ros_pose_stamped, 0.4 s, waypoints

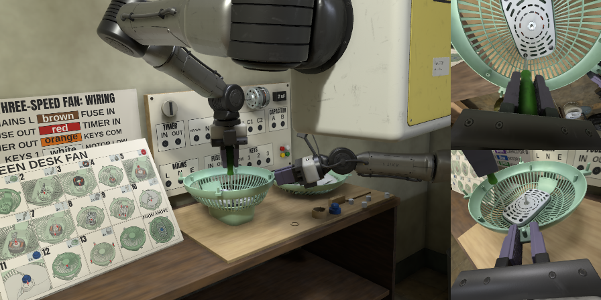R 404 -156 133, 74 62 -26, 65 -76 0, 16. L 466 -27 192, 0 0 -100, -54 -84 0, 20. Base. Camera -314 591 431, 77 -60 -20, -62 -78 -6
right_pose: {position: {x: 0.4044, y: -0.1555, z: 0.1331}, orientation: {x: -0.746, y: -0.274, z: -0.569, w: 0.209}}
right_gripper: {position: 0.0157}
left_pose: {position: {x: 0.4665, y: -0.0272, z: 0.1924}, orientation: {x: -0.960, y: 0.279, z: -0.001, w: 0.001}}
left_gripper: {position: 0.0196}
base: {forward: 0.0000, left: 0.0000, turn_left: 0.000}

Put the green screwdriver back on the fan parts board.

right_pose: {position: {x: 0.4048, y: -0.1558, z: 0.1331}, orientation: {x: -0.746, y: -0.274, z: -0.570, w: 0.209}}
right_gripper: {position: 0.0088}
left_pose: {position: {x: 0.4665, y: -0.0280, z: 0.1966}, orientation: {x: -0.973, y: 0.229, z: -0.001, w: 0.002}}
left_gripper: {position: 0.0117}
